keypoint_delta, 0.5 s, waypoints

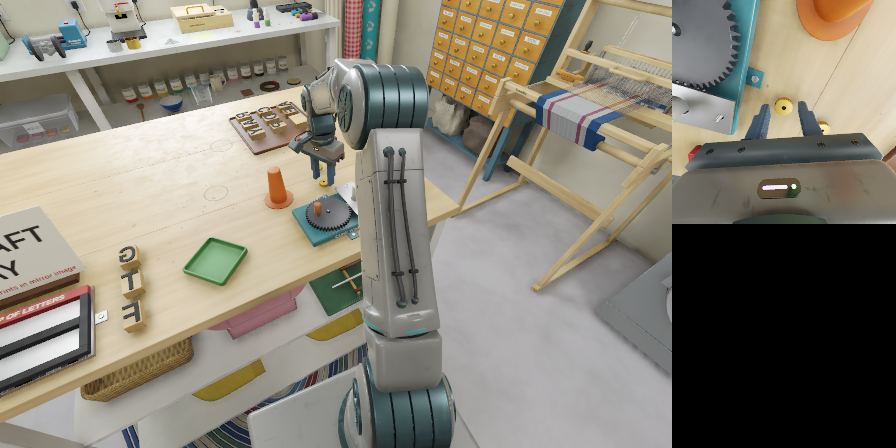R -37 539 684, 1 100 0, -80 0 59, 40. Base. Head -23 47. Camera 568, 0 73 68, 100 0 0

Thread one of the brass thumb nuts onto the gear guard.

R500513500499500499499500500 B500500500 E500499
